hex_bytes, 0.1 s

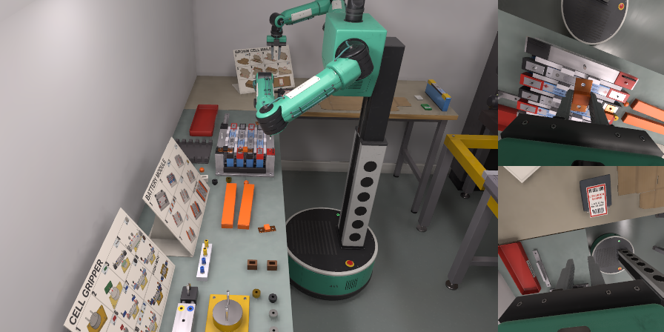R 165 706 2236, 1 100 0, 100 -1 -4, 26. L 77 847 1691, -1 100 1, 14 1 -99, 30. Base. Camera 1056, 1 55 84, 100 -1 0

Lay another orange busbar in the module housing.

800800800800800800C3A7F57A280780280181CD81800800800
